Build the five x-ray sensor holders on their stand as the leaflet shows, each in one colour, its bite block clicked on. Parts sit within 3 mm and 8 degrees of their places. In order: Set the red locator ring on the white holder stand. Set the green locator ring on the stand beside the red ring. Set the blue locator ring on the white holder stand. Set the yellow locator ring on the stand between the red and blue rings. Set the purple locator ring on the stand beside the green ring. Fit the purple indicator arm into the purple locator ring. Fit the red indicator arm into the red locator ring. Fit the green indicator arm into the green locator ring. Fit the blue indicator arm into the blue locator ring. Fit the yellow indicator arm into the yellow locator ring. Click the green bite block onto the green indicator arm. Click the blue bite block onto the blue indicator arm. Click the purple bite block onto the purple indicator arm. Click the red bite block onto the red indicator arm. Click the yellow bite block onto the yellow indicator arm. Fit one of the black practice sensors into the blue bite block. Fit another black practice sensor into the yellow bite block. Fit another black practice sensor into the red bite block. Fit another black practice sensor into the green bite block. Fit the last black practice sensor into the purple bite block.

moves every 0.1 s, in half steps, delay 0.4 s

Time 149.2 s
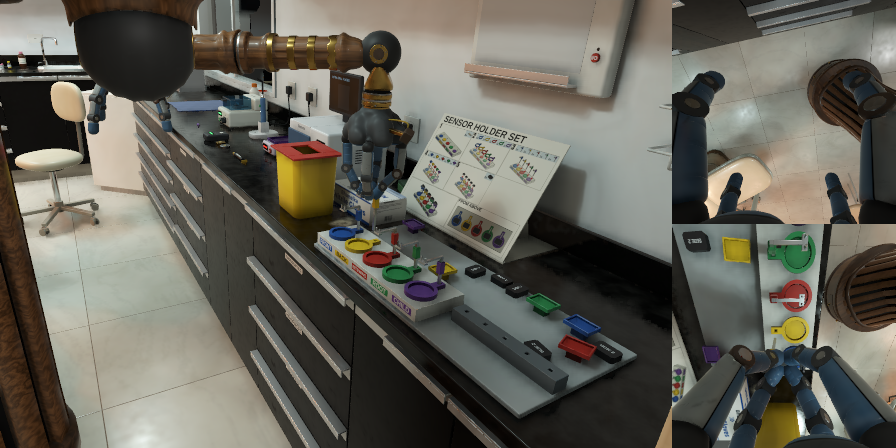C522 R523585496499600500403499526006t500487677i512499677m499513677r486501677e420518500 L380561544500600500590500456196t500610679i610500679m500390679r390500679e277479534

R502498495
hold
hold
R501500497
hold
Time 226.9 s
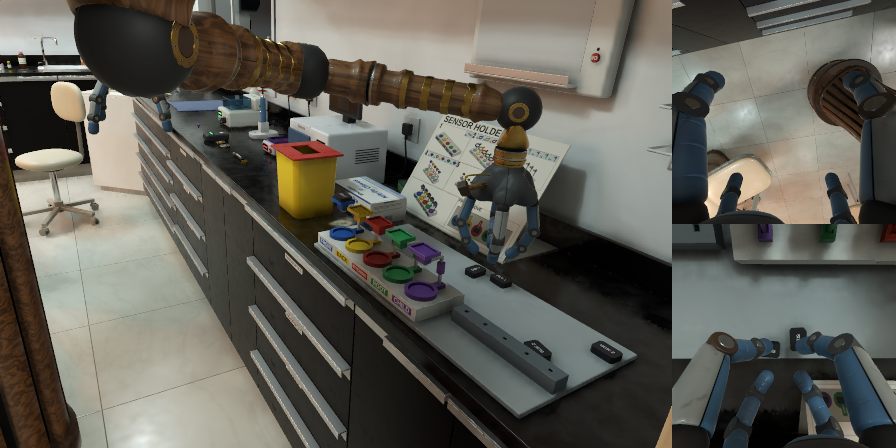C522 R590608473499600500526500597050t500466679i535500679m500535679r465500679e489525494 L380561544500600500590500456196t500610679i610500679m500390679r390500679e277479534

hold
R499498498
hold
hold
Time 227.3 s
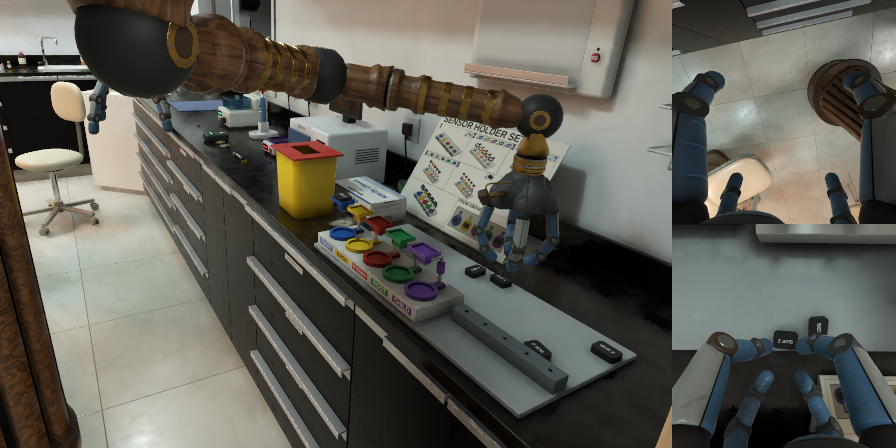C522 R595609470500600500525500597050t500466679i535500679m500535679r465500679e494525491 L380561544500600500590500456196t500610679i610500679m500390679r390500679e277479534

hold
hold
R497498499
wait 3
R495508494500504500500t500499500i501500500m500501500r499500500
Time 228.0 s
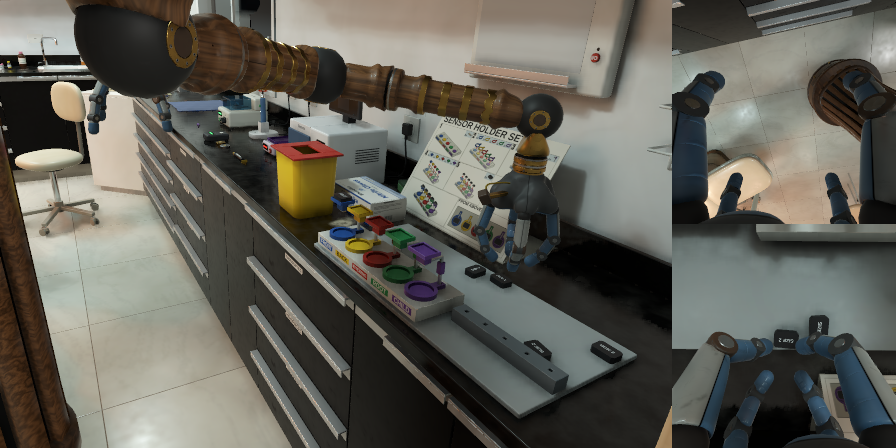C522 R595609470500600500525500597050t500466679i535500679m500535679r465500679e494525492 L380561544500600500590500456196t500610679i610500679m500390679r390500679e277479534

R490516491500506500500
R485526491500510500500
R485534491500514500500
R490534491
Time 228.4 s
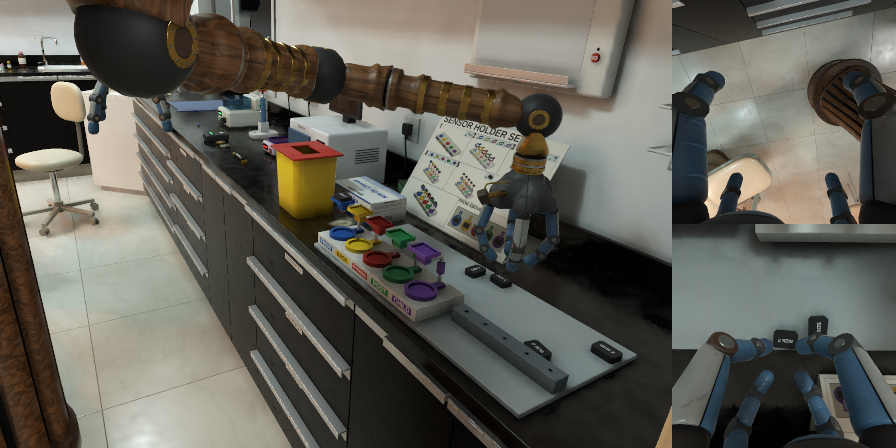C522 R595609470500600500526500596050t500465679i535500679m500535679r465500679e493526492 L380561544500600500590500456196t500610679i610500679m500390679r390500679e277479534

R496526495
R499518498
R501510497t500503500i496500500m500497500r502500500
R501504497t500505500i494500500m500495500r504500500
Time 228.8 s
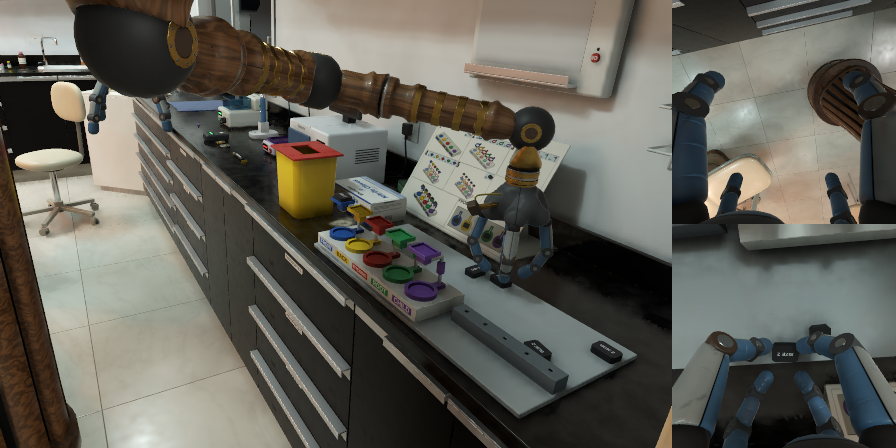C522 R592617469500600500533500594051t500465679i536500679m500536679r464500679e492529492 L380561544500600500590500456196t500610679i610500679m500390679r390500679e277479534

R499502498t500505500m500495500r504500500
Rt500505500i494500499m500495500r505500500
R499500498t500505500i498500499m500499500r505500500
Rt500505499r505500500
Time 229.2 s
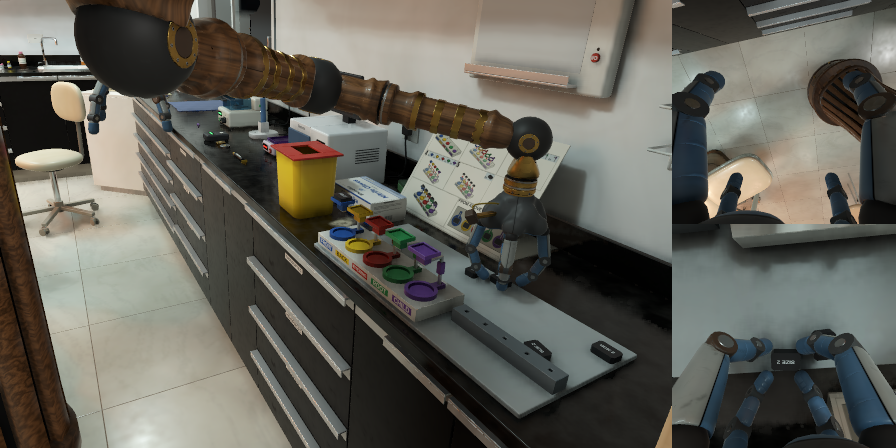C522 R592619469500600500533500594045t500468679i532500680m500533679r467500679e492530491 L380561544500600500590500456196t500610679i610500679m500390679r390500679e277479534

Rt500501499i498500499m500498499r501500500
Rt500504498i492500497m500491497r505500498
Rt500507496i487500495m501486494r510500495
hold
Rm501488495
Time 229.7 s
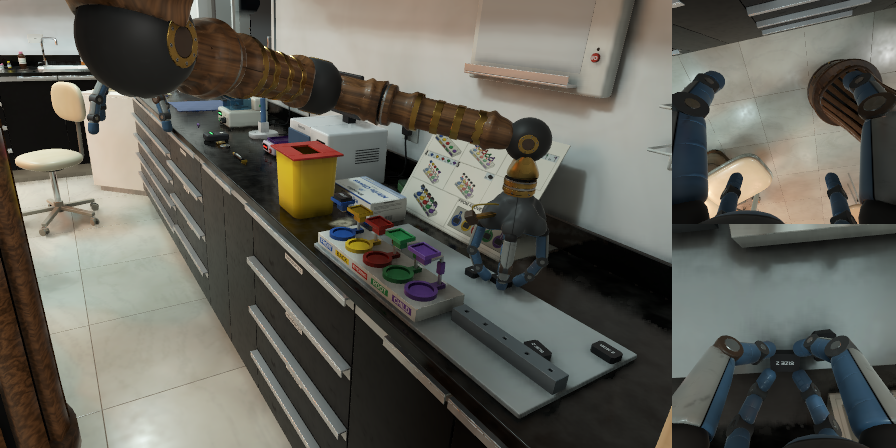C522 R592619469500600500533500594041t500472679i531500679m500532680r470500679e492531491 L380561544500600500590500456196t500610679i610500679m500390679r390500679e277479534

Rt500507497
hold
Ri489502495
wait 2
R499486498
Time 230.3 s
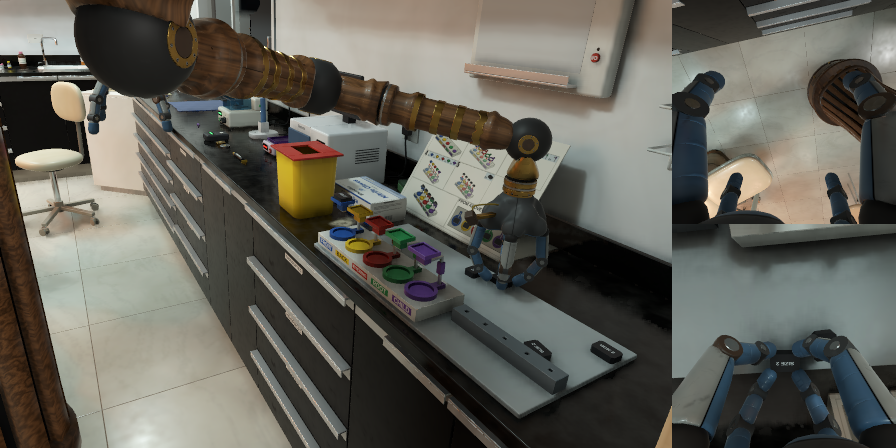C522 R592619469500600500533500594038t500472679i529500679m499530679r471500678e492531491 L380561544500600500590500456196t500610679i610500679m500390679r390500679e277479534

R497472499
R484458503
R467450508
R445446518502498499500
R426448524r510499495e425482529
R416450529500498500500
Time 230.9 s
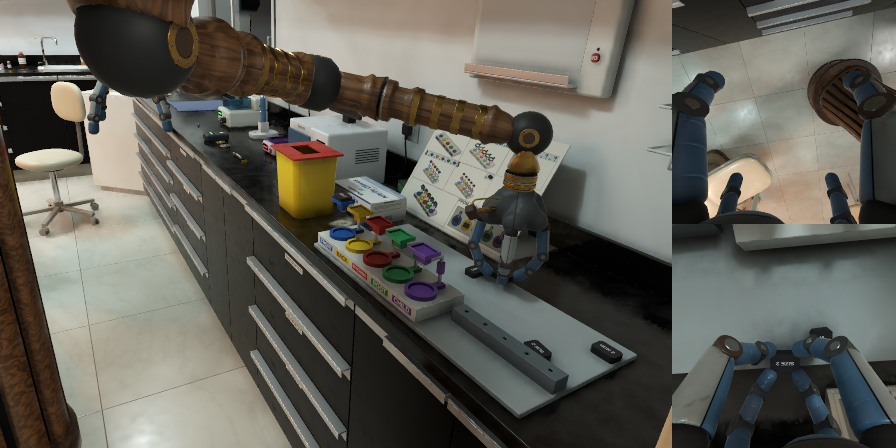C522 R590613470500600500533500594038t500472679i529500679m499530679r471500678e490528493 L380561544500600500590500456196t500610679i610500679m500390679r390500679e277479534

R414454528500498500500t500508496i487502494m501486494r512499494
R412458528500496500500t500510496i486502494m502485493r513500494
R412460528i485502493m502484493r514500494
R412460528501496502500
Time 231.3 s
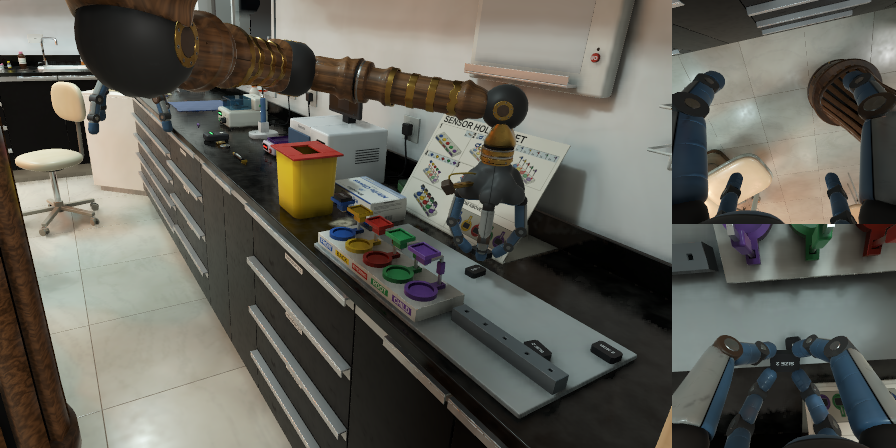C522 R573601476502600501532498595038t500472679i529500679m499530679r471500678e474522499 L380561544500600500590500456196t500610679i610500679m500390679r390500679e277479534

R413460530501496502500
R413460530501496502500e407484502
R412462528
R414466528500498500500
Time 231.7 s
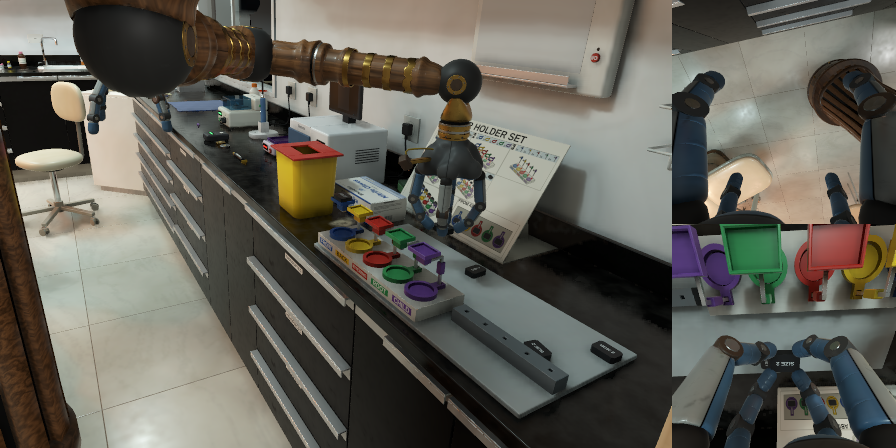C522 R554592482503600502529497596038t500473679i529500679m499530679r472500678e453516503 L380561544500600500590500456196t500610679i610500679m500390679r390500679e277479534

R418468528500498500500
R431476522
R447484515499498503500
R467490510
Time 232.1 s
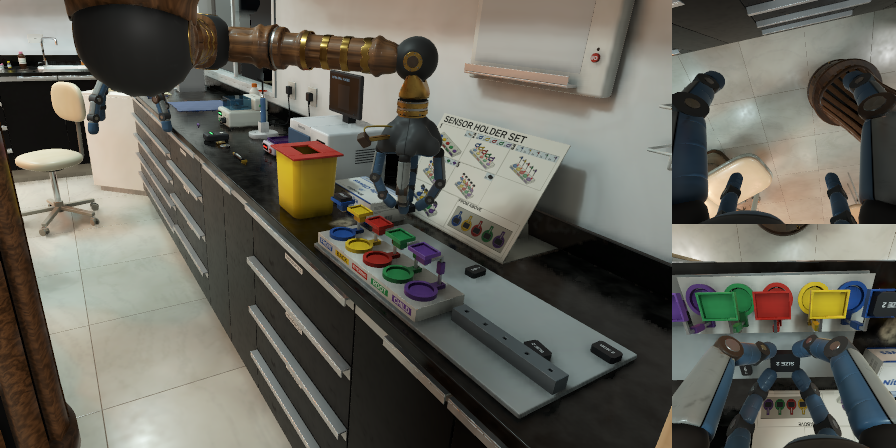C522 R536585489504600503527496596038t500473679i529500679m499530679r472500678e432511503 L380561544500600500590500456196t500610679i610500679m500390679r390500679e277479534

R481496506t500506497i489503495m502488495r509499496
hold
hold
hold
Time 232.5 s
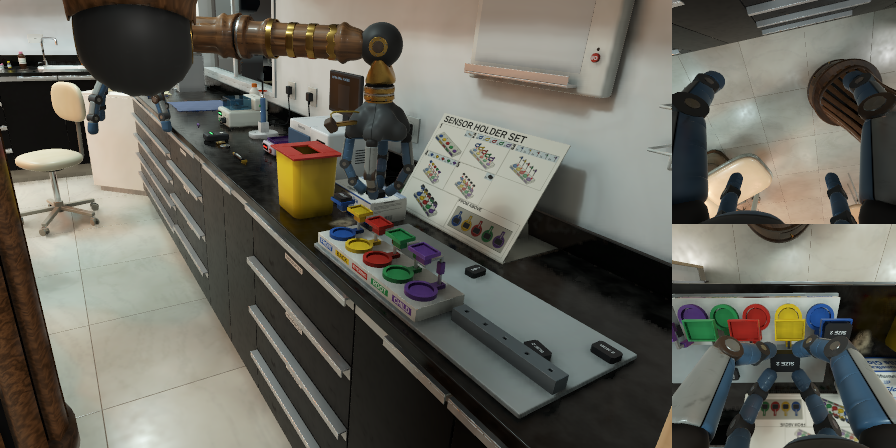C522 R524581493503600502526497596038t500473679i529500679m499530679r472500678e419509500 L380561544500600500590500456196t500610679i610500679m500390679r390500679e277478535

R498498496
hold
R494504492
R488510488
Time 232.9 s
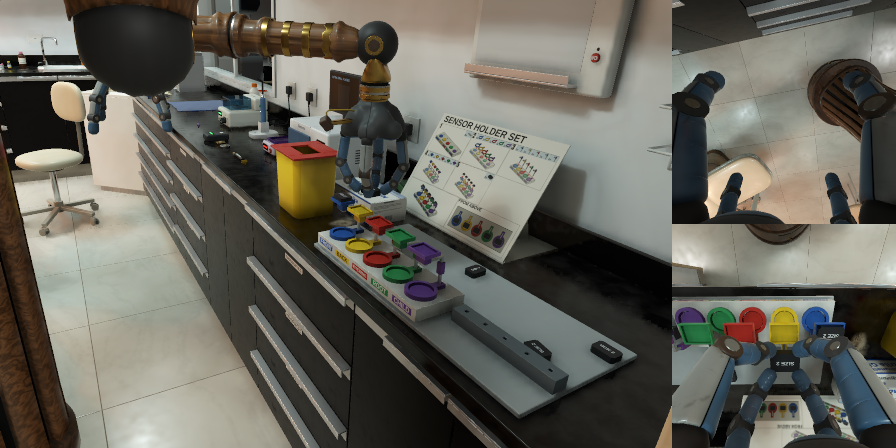C522 R523581493503600502526497596038t500472679i529500679m499530679r471500678e418508500 L380561544500600500590500456196t500610679i610500679m500390679r390500679e277478534

R480518485
R477526482
R483528486
R492524492e488522497
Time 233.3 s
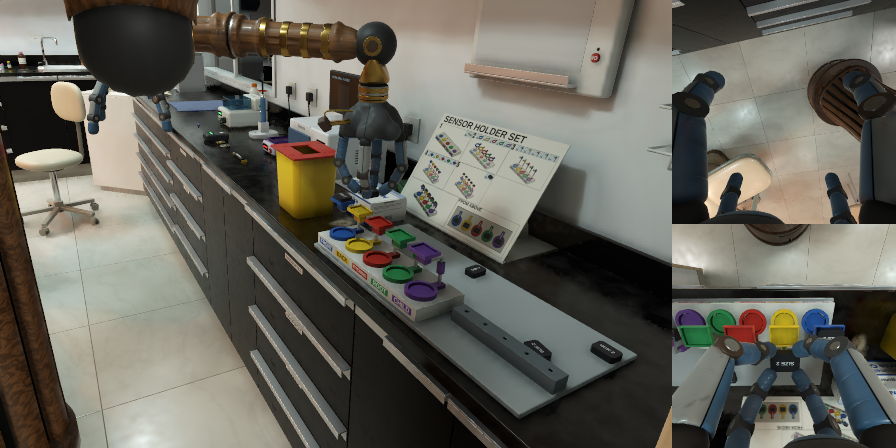C522 R521582492503600502526497596038t500472679i529500679m499530679r471500678e416509500 L380561544500600500590500456196t500610679i610500679m500390679r390500679e277478534

R500516496e497520499
R503510497500500500500
R501504497
R499504498499500498500t500505498i492502497m502491496r507499497
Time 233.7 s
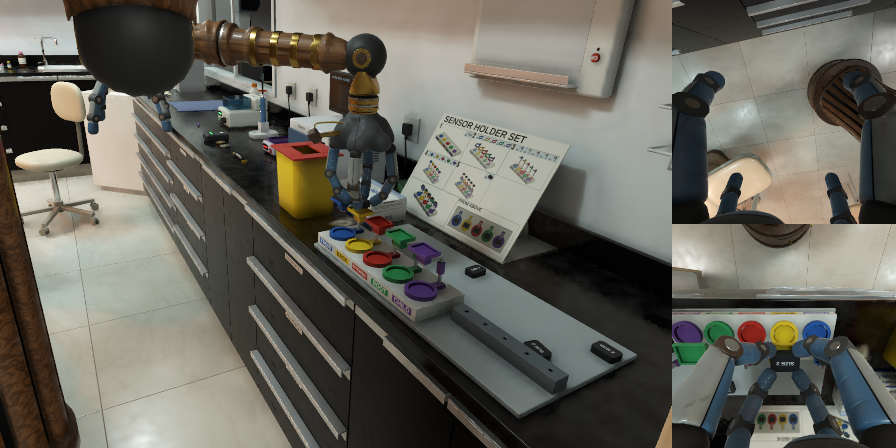C522 R517588490503600502526497596038t500472679i529500679m499530679r471500678e412513498 L380561544500600500590500456196t500610679i610500679m500390679r390500679e277479534

R499502498t500502499i497501499m501497499r502500499
R501498497t500499500i501500500m500501500r499500500
Rt500499500i501500500m500501500r499500500
R501496497t500498500i502500500m500502500r498500500
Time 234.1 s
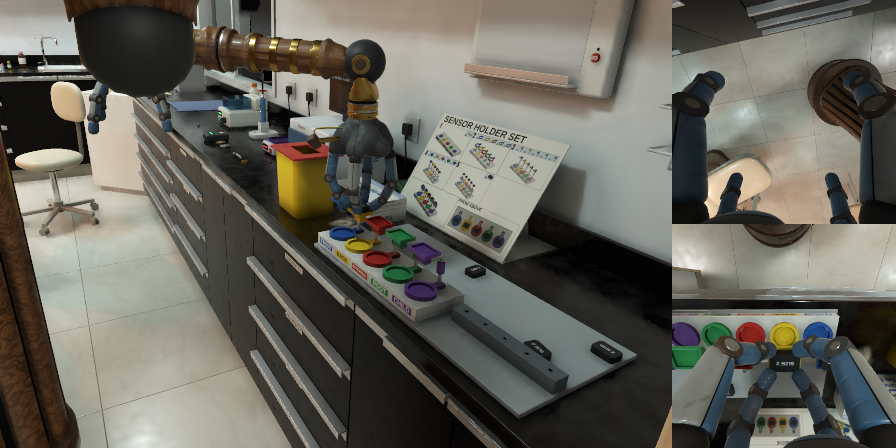C522 R517589490504600502526497596038t500472679i529500679m500530679r471500678e412514498 L380561544500600500590500456196t500610679i610500679m500390679r390500679e277479534

Rt500498500i502500500m500502500r498500500
Rt500494500i505500500m500505500r495500500
Rm500504500
Rm500502500
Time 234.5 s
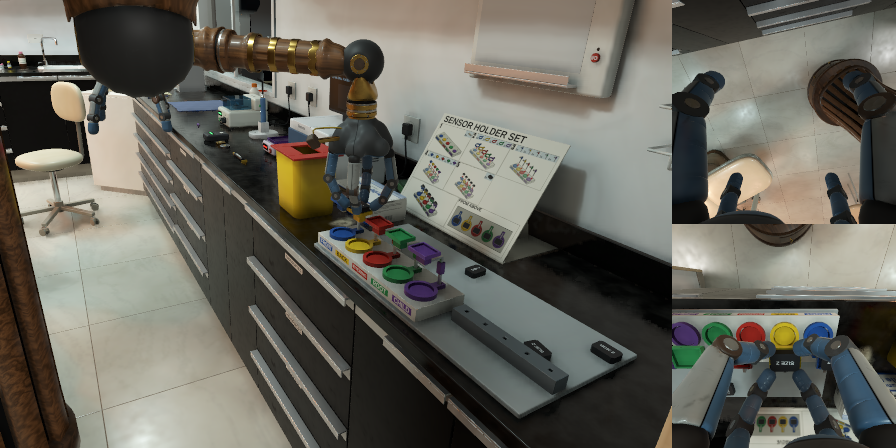C522 R517589490504600502526497597042t500470679i531500679m499532679r469500679e412514498 L380561544500600500590500456196t500610679i610500679m500390679r390500679e277479534

hold
hold
R503500497
hold
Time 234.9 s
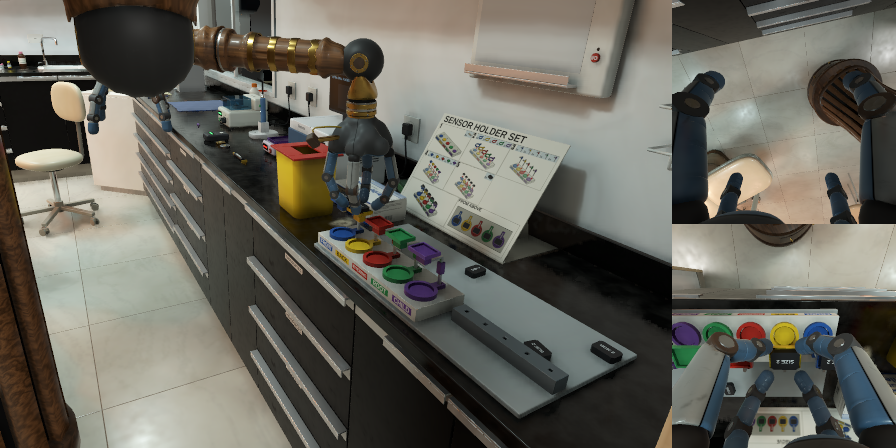C522 R517589490504600502526497597052t500464679i536500679m499536679r465500679e411514498 L380561544500600500590500456196t500610679i610500679m500390679r390500679e277479534

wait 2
R501486497t500502499i497500499m501497499r502500499
R503472497t500505498i492500497m501492497r506500498
R511462495500496500500t500501499i498500499m500498499r501500499
R522460495500492500500t500504499i494500498m500494498r505500498
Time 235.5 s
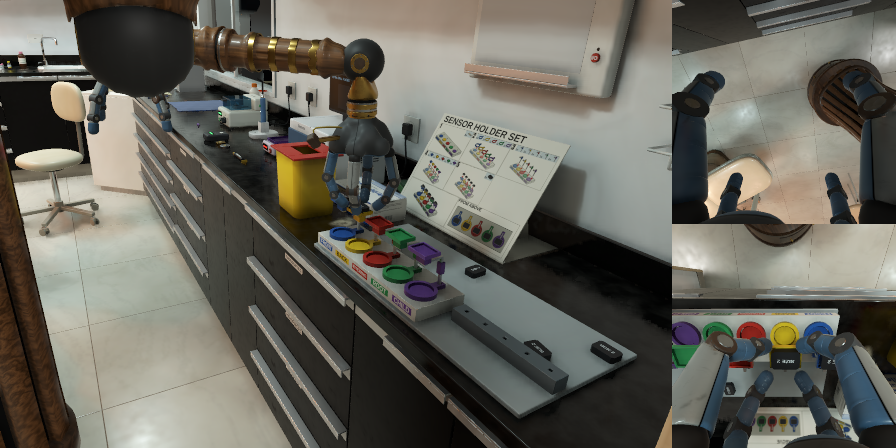C522 R517589490504600502526497597052t500464679i536500679m499536679r465500679e412514498 L380561544500600500590500456196t500610679i610500679m500390679r390500679e277479534

R542476492501486502500t500506498i491500497m500491497r509500497
R563498489501482502500t500509497i488500495m500488495r512500495
R579520486498474501500t500497501i504500502m500505502r496500502
R588534485498468501500t500494503r492500504
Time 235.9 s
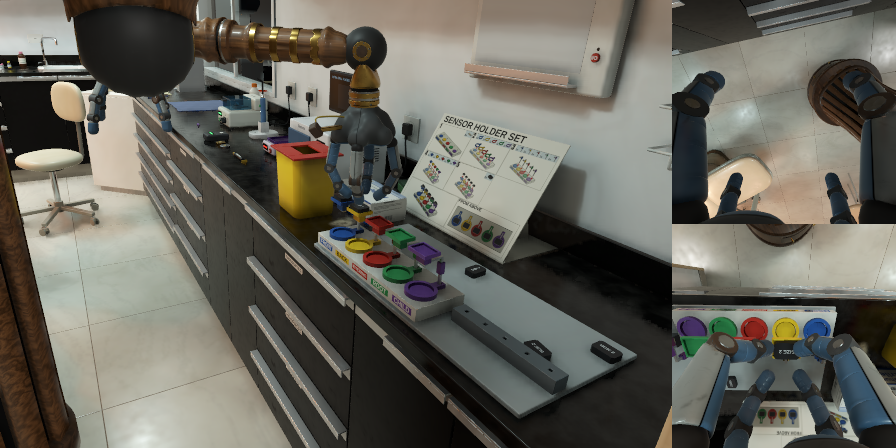C522 R520581490504600502523497597044t500467678i531500678m500531677r468500677e414510499 L380561544500600500590500456196t500610679i610500679m500390679r390500679e277479534

R588540485501466502500e593530511
R581542486500464500500e588536505
R577544485500464500500e583536500
R578544487500464500500
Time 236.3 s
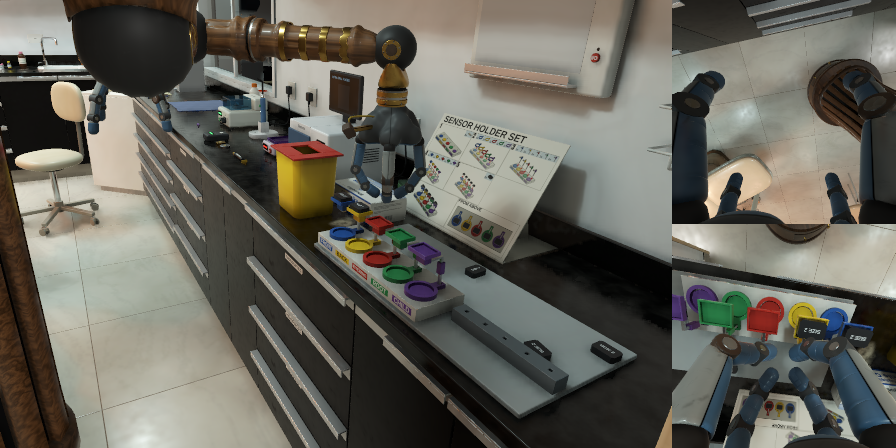C522 R538586487502600501501499600043t500468678i530500678m500531678r469500678e432511503 L380561544500600500590500456196t500610679i610500679m500390679r390500679e277479534

R579546486500464500500
R581548486501464497500
R584548487501466497500
R582544488499470498500
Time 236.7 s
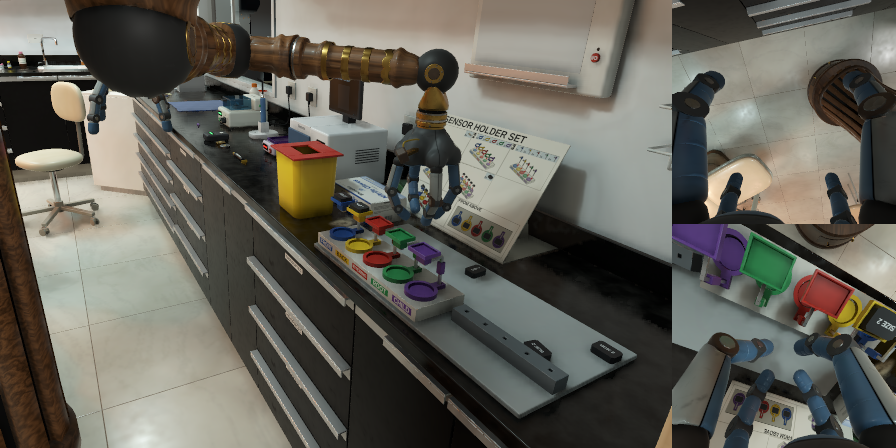C522 R554594485500600501476499597047t500467679i532500679m500533679r467500679e452518503 L380561544500600500590500456196t500610679i610500679m500390679r390500679e277479534

R571536488499478498500
R557526490502484499500
R538514492
R522506495501496497500
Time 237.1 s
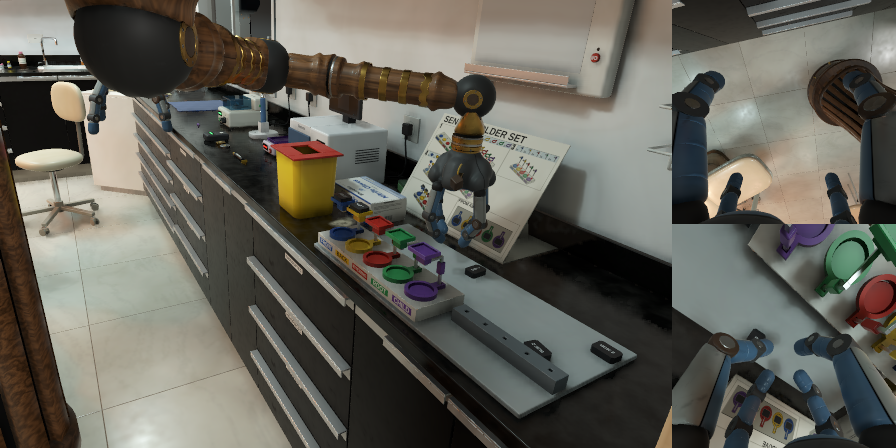C522 R574606482499600499450500587047t500467679i532500679m500533679r467500679e470525500 L380561544500600500590500456196t500610679i610500679m500390679r390500679e277479534

R510500498
hold
hold
hold
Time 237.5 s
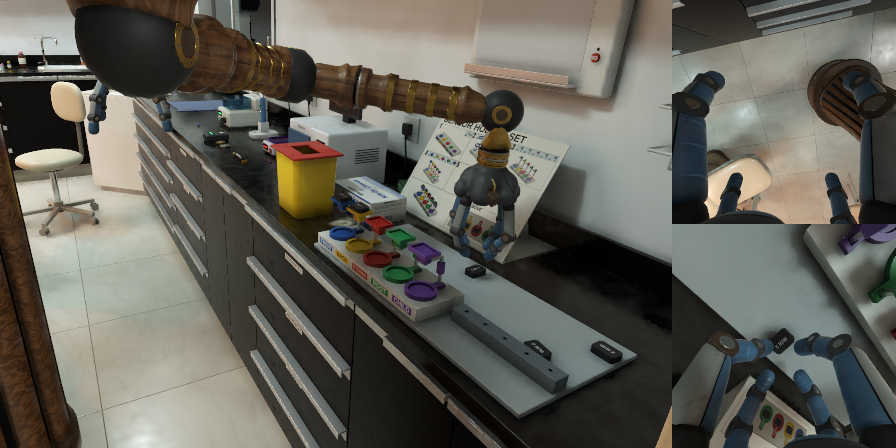C522 R582609481499600500445500583047t500467679i532500679m500533679r467500679e480527497 L380561544500600500590500456196t500610679i610500679m500390679r390500679e277479534

R499508492
R496516486
R495526485
R496534486e499530494
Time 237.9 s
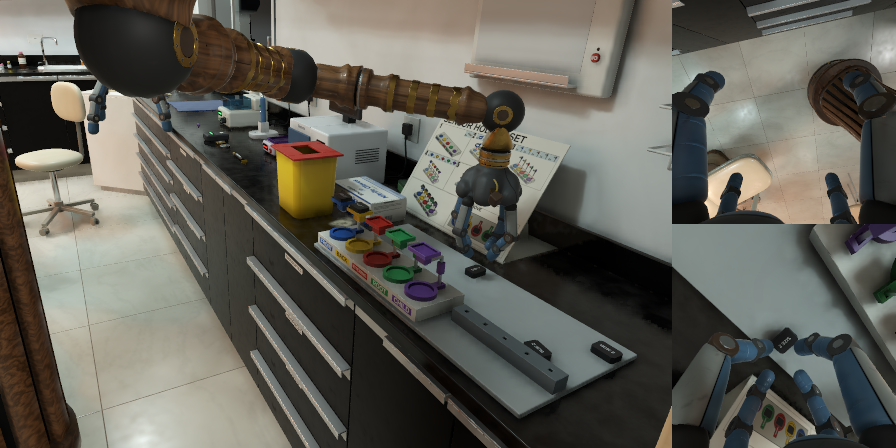C522 R582609481500600500445500583047t500467679i532500679m500533679r467500679e480527497 L380561544500600500590500456196t500610679i610500679m500390679r390500679e277479534

R498534490e499528494
R499526494
R501516497
R501510497t500503500i498500500m500498500r503500500
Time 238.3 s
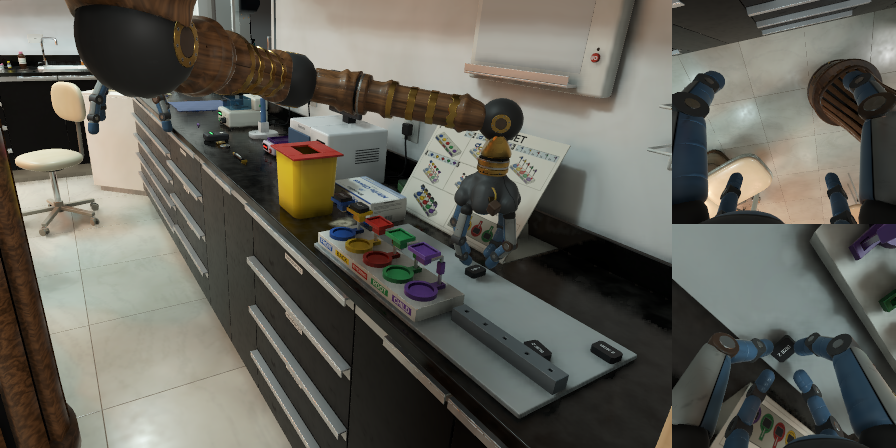C522 R581615479500600500445500583047t500467679i532500679m500533679r467500679e479531496 L380561544500600500590500456196t500610679i610500679m500390679r390500679e277479534

Rt500506500i495500500m500496500r505500500
R499502498
R499502498t500506500i495500500m500496500r505500500
Rt500505500i500501500m500496500r501500500
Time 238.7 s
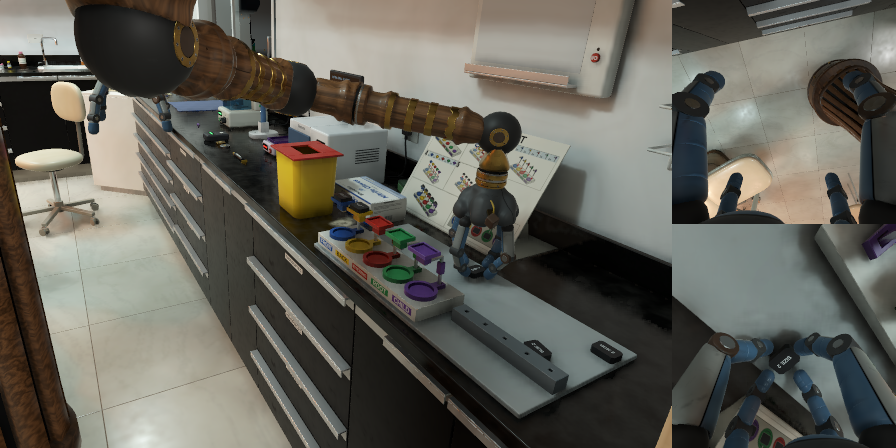C522 R581619478500600500445500583045t500468679i532500679m500533679r468500679e480533496 L380561544500600500590500456196t500610679i610500679m500390679r390500679e277479534

Rt500505500m500496501
Rt500506499m500495500
Rt500506500m500495500
Rt500501500m500494500
